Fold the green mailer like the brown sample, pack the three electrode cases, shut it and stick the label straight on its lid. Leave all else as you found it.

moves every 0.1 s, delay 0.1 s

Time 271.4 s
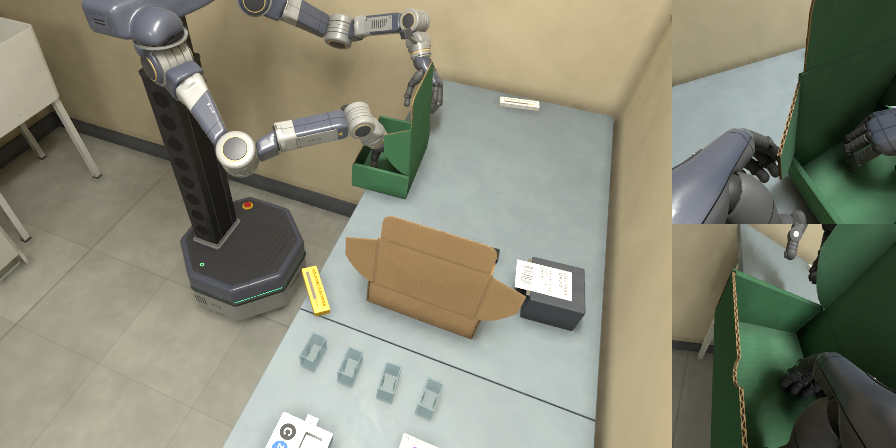C549 R535723499500600499585501553068t515504624i521588626m504588625r488589622l472591608e441681462 L557698538467587464419494558049t515484624i520417626m504422625r488422622l473420609e503684622

Rm501506503 L484483480508496478500i501507499
L492486476506493477500
Ri500498500 L498491473504491477500i501502500
Rm501506503 L502496471502490478500
L508501469501490479500i501498500e503500477
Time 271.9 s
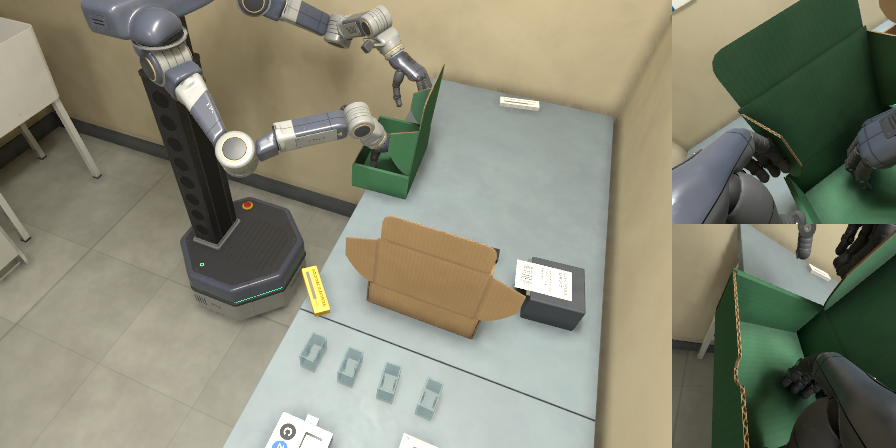C549 R535723499500600499585501553070t515504624i521589625m504589625r488589622l472591608e441681462 L552691528510597476415520549044t515484624i520427625m504422625r488422622l473420609e504683620

L513505469500490481500i502497501e502500474
L519509470499490483500i502496501e499502472
L519510475498492487500i501496501m500499501
L512507485499496493500i500498500
L500503497i499497500
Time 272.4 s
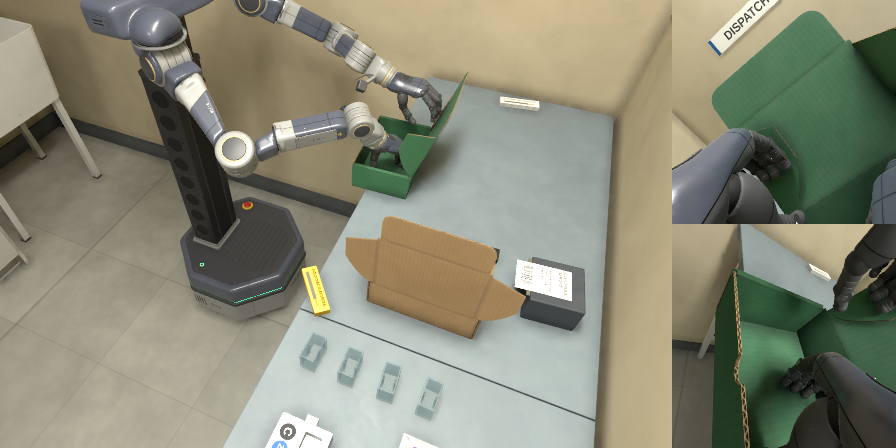C549 R535723499500600499585501553070t515504624i521589625m504590625r488589622l472591608e441681462 L560693513544588481419548533044t515484624i522426625m504424625r488422622l473420609e504684607

Rm500505503 L483498507i500495500
L469495514i500495500
Ri500498500 L464494517501501501500m501499500e496507513
L463494516502502502500i500498501e498504512
L463495516502504504500e498504510
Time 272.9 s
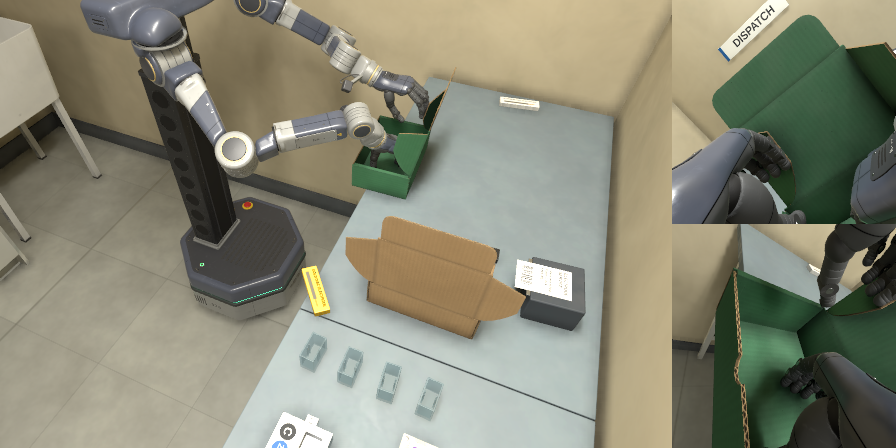C549 R535723499500600499585501553070t515504624i521589625m504590625r488589622l472591608e441681462 L547691518546587481419549533046t515484624i521422625m504422626r488422622l473420609e502688611

R493512498498500507500e503496500 L464499519503506505500i500501500e495507516
R489493493499501505500e498490493 L468510528503511504500e487514534
R486474489500502503500t500501500i500499500m500501501r500498500l500498501e493488487 L470520534502516503500m499500500e476521550
R483457488501503499500t501510500i500495500m500494498e488487484 L466522534502516502500e470522551
R477454488502506496500t501522499i500490500m500491498r500495500l500495501e479491482 L461522529502514501500e466519544
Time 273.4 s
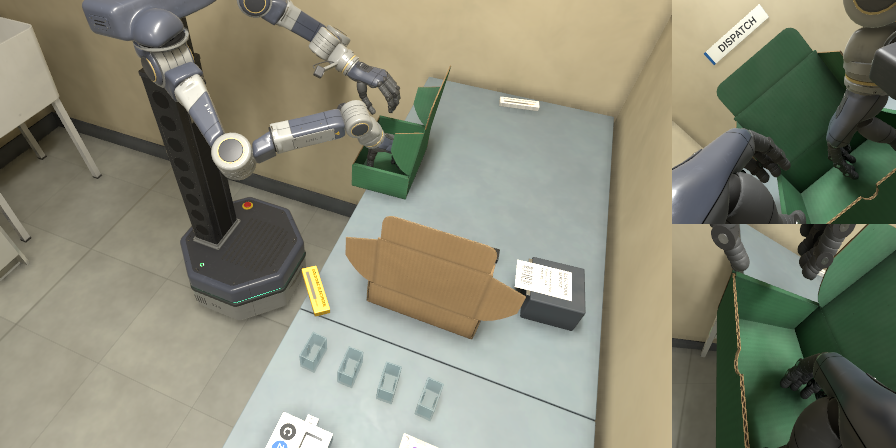C549 R531716495498600500586502551070t515505624i521587625m504593627r488588622l472591609e437677456 L528696531536590476425543550046t515484624i521422625m504422626r488422622l473420609e492697630

R470462488503513491500t500504500i500496500m500500499l500495500 L462527522501511501500e462519536
R467471490504520487500t500502500i500495500m500495500r500495500l500491500 L472533514500507501500e462517529
R465479496505523486500t500498500i500499500m500493500r500494500l500496500 L491541504e470513518
R464487503504521486500t501517497i500491499m500494499l500497500 L505541498e480508508
R460500512503517487500t500501500i500498500m500497499r500496500l500499500 L506525498e491504502
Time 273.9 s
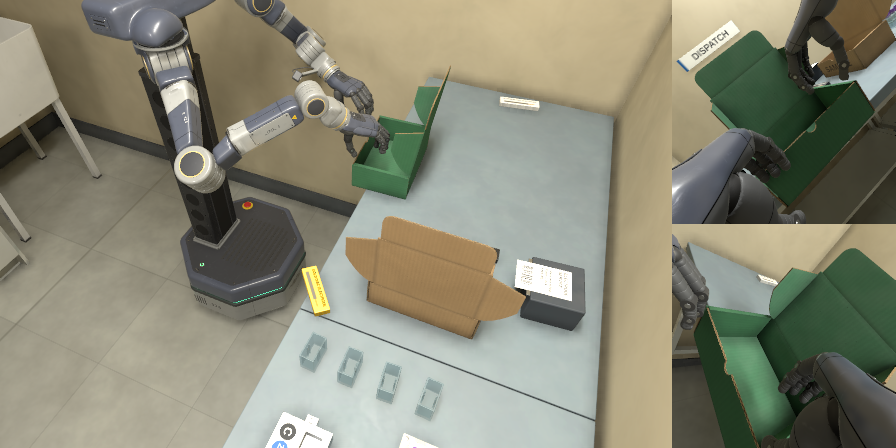C549 R515698490521598504595479521049t515517624i521579625m504584626r488581622l472581610e413686450 L515714538532591472432542560046t515484624i521422625m504422626r488422622l473420609e473705643

R459513519502514488500m500495500
R463525519501513489500
R473533515500510490500 L499500501
R493540507499505494500i500501500
R507540500t500499500
